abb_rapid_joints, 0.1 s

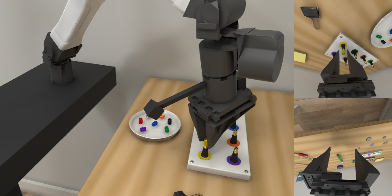R joints -13 -4 133 29 77 -3, 338 -325 75, 40 14 -91, 9 98 19, 75. L joints 18 43 71 60 103 65, 493 160 60, 16 18 -97, -74 67 0, 24. Camera 523 -261 392, -30 81 -50, 94 34 -1
T_ROB_R: MoveAbsJ [-12.6,-4.1,133.3,29.2,77.0,-2.8], vmax, fine, tool0;
T_ROB_R: g_MoveTo 75.0;
T_ROB_L: MoveAbsJ [17.8,42.8,71.1,60.1,102.8,64.9], vmax, fine, tool0;
T_ROB_L: g_MoveTo 24.2;

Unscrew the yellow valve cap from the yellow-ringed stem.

T_ROB_L: MoveAbsJ [17.8,40.7,74.8,53.4,99.0,40.0], vmax, fine, tool0;
T_ROB_L: g_MoveTo 23.7;
